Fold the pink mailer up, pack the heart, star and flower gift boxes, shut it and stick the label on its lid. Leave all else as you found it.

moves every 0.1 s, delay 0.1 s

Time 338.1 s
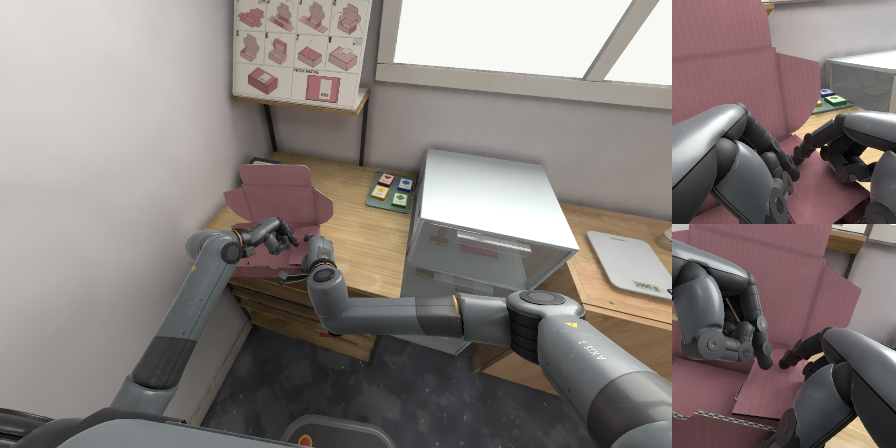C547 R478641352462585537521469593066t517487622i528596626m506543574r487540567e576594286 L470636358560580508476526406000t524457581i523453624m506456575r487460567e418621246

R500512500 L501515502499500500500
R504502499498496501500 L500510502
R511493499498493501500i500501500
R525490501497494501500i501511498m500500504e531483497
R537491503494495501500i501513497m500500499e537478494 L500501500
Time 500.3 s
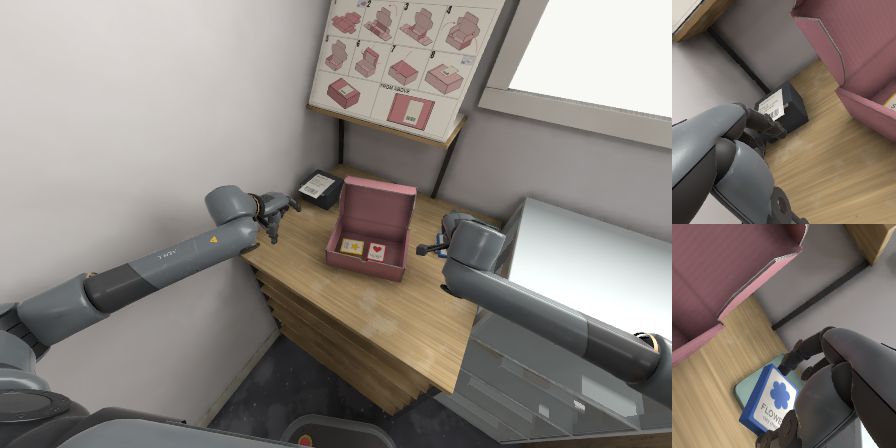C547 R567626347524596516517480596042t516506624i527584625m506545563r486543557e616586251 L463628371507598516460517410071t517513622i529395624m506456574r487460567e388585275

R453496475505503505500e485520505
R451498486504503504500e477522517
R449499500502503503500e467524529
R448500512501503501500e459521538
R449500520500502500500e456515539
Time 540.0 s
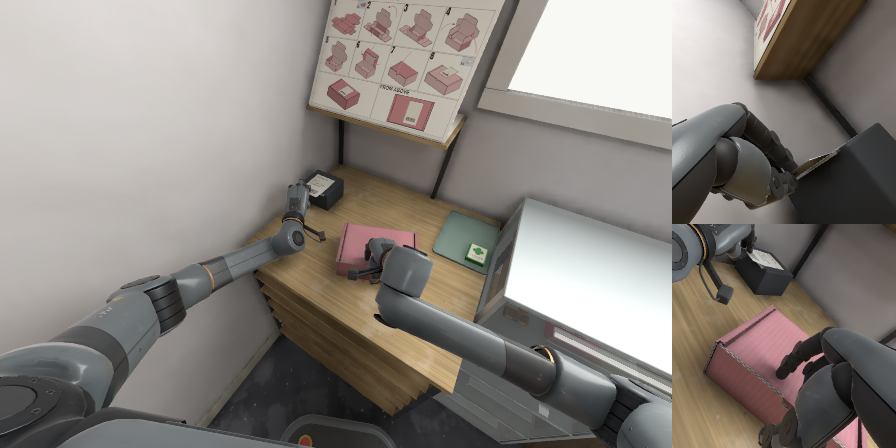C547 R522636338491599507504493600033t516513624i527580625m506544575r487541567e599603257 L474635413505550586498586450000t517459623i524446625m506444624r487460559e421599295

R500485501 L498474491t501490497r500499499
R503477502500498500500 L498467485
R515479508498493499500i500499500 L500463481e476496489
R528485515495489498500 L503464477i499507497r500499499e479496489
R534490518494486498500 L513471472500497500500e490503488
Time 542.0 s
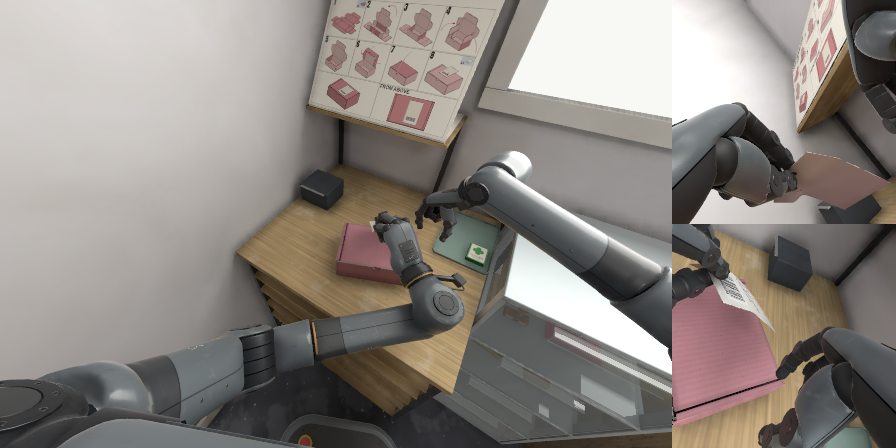C547 R562622358501598480449518584033t517513624i527580625m506544575r487541567e613576267 L530611350465550580520587455000t517458623i524446625m506445624r486457557e464612281

L499500500t501493498m500504499
Lt501495498i500506498m500503499
L500502500
L502511499500505502500e492501503
L504521497500509504500i500505498e486502503
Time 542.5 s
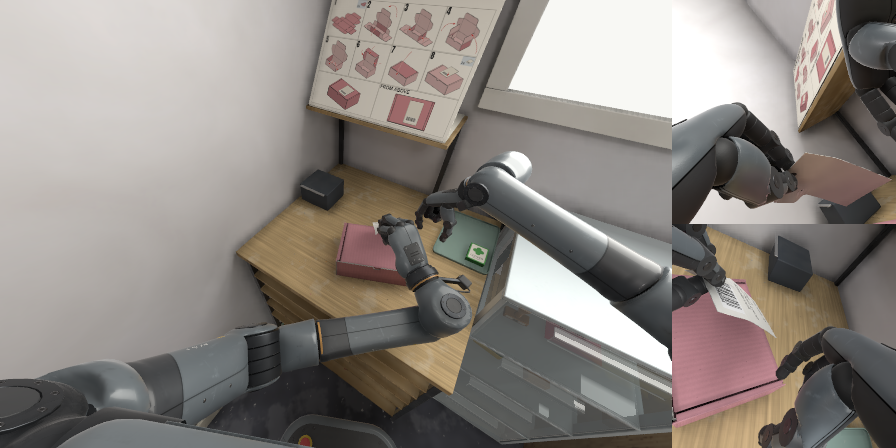C547 R562622358501598480449518585033t517513624i527580625m506544575r487541567e613577267 L531613349467550580518587454000t516459623i524447625m506445624r486457557e463612281

L501525495501507504500
L499525493500503502500
L499524492
R497501500 L500522491
R481506503 L499520493
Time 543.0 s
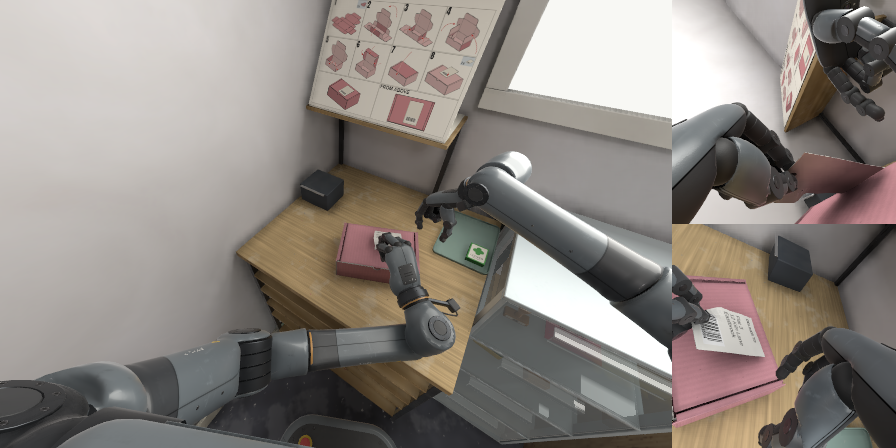C547 R561622358501598480450518585033t517513624i527580625m506544575r487541567e613577267 L531626346470548582512588453000t516459623i524447625m506445624r486457557e460615278

R464511506 L498516495
R457514507 L498509498
R459515506 L499503499
R473515504
R488516502
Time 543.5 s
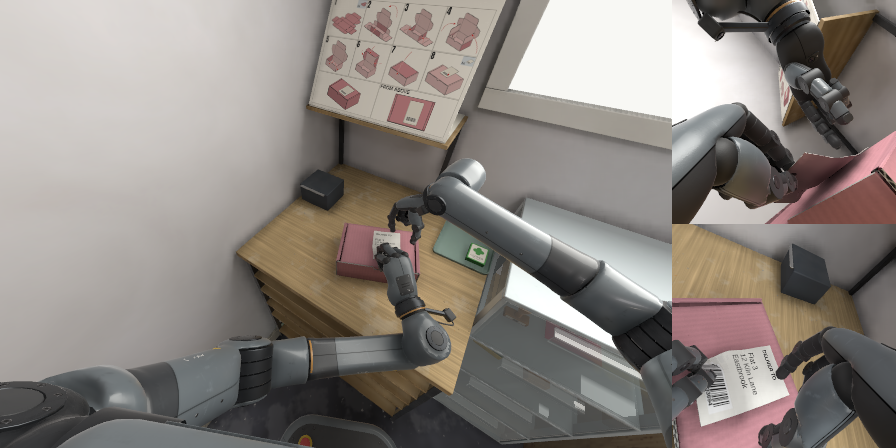C547 R543629361502598480450518584033t517513624i527580625m506544575r487541567e604583275 L531631344470548582512587453000t516459623i524447625m506445624r486457557e461615276

R497516500
R499515500
R500509500
hold
Ri500503500 Lt501493498
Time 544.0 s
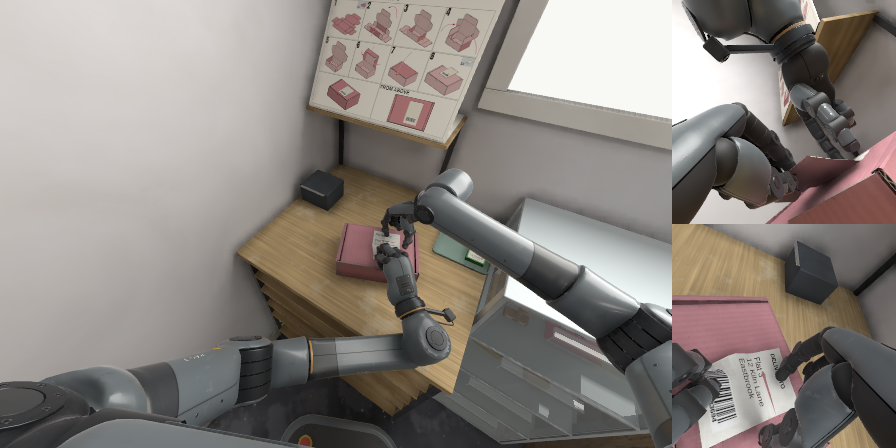C547 R541634362501598482449516585031t517513624i526577625m506544575r487541567e602585275 L531631345470548582512587453000t517459623i524447625m506445624r486457557e461615277

Ri500504500 Lt501492498i500506498m500504498
Lt500495499i500504499m500502499
Ri500505501 Lt500498500i500501500m500501500
R501507499 Lt500501500i500499500m500499500
Ri500505501 Lt500502500m500499500
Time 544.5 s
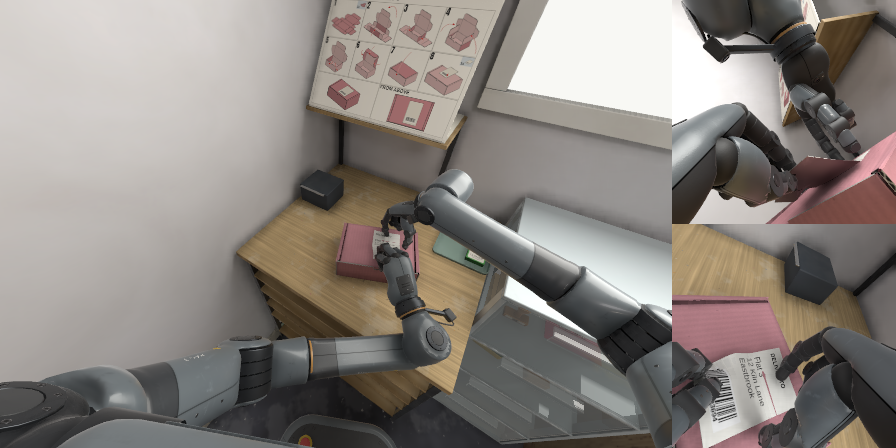C547 R541634362501598482449516585031t517513624i526578625m506544575r487541567e602585275 L531630345470548582512588453000t517459624i524446625m506444624r486457557e461615277

Ri500506501 Lt500502499i500498499m500498499
Lt500503500i500497500m500497500
Ri500507501 L500500499t500506499i501493500m500494500r500501501
Ri501508501 L500500490t500512499i501490500m500491500r500501505
L501499480t500512499m500494500r500503507
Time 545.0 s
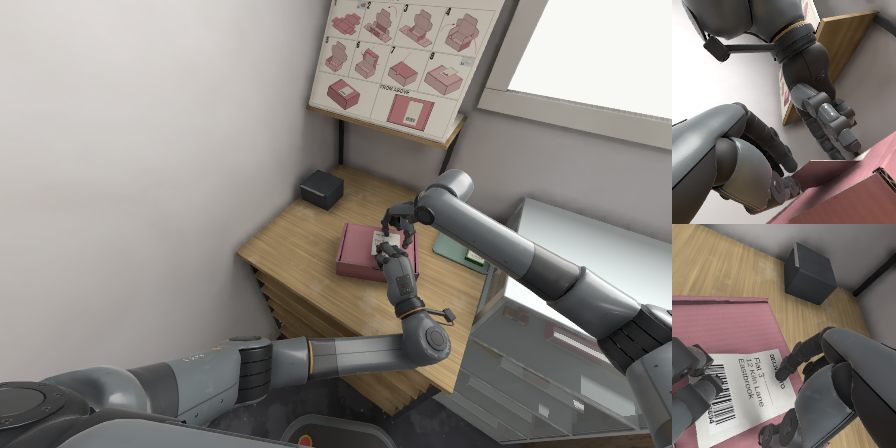C547 R541634362500598482449516585031t517513624i526577625m506544575r487541567e602585275 L530631343470548582512587453013t518468624i525439624m506438624r487458558e460616276

Ri501509500 L499498474t498509499r500502507
L495497474
R502506498i501508500 L479494482498500499500t499499500r500500503
R501504497 L463490490497500497500t500496501e461511487
R499504491 L453488495496499497500
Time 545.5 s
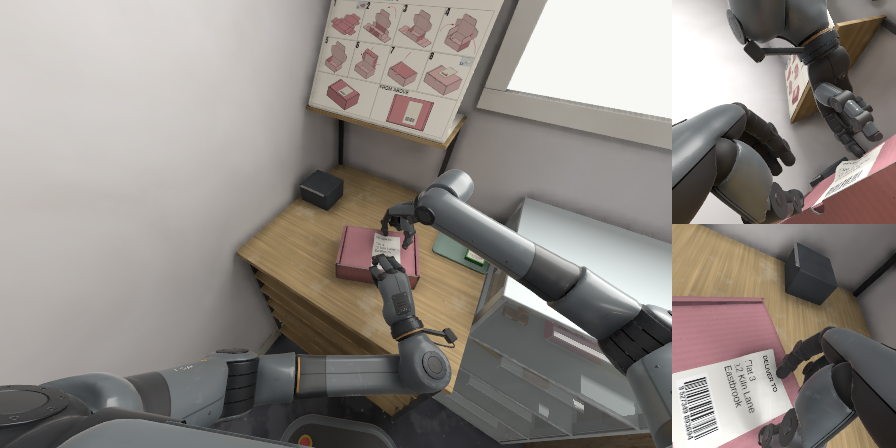C547 R541633361501598482449516585033t517513624i527582625m506544575r487541567e603585274 L522627332472551581514586451023t517474623i525435624m506435624r487460566e449620271

R497504484i500505500 L450486497496499497500e454505484
R496505479i500502500 L451485498496499497500e457505472
R497505478i500498500 L455487498497499497500e463504468
R497505479i499496501 L471492499e478501481
R497505480i499495501 Le493499494
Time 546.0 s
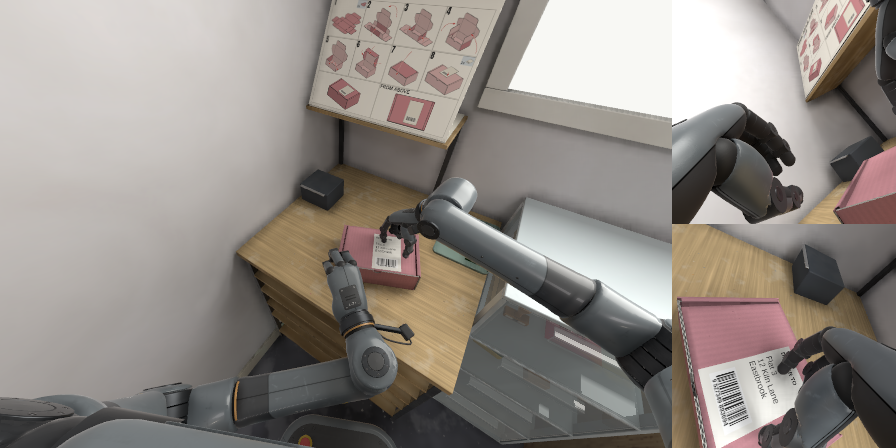C547 R540633352501598482450516585036t516513624i527586625m506544575r487541567e607586269 L499621330474558577519582445021t517472624i525435624m506435624r487460567e429622259

R498505480i499494500 L500500501500499500500
R498505479i499494500 L501501501
R497504479i499494500
R497503480
R498501487i499496500
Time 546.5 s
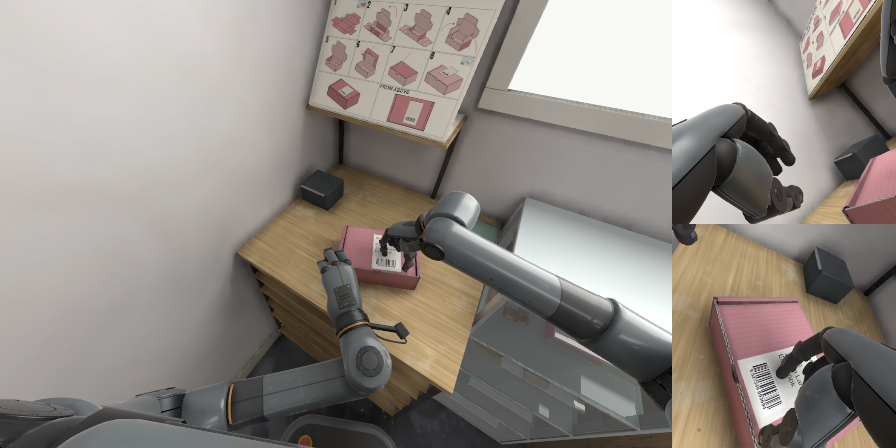C547 R538634342501598482450516585033t517513624i527580625m506544575r487541567e610587263 L498621330474558577519582445021t517472624i525435624m506435624r487460567e429622258

R500496495i500498499
R502488499
R504479501i500502500
R506474502
R506474502i500502500
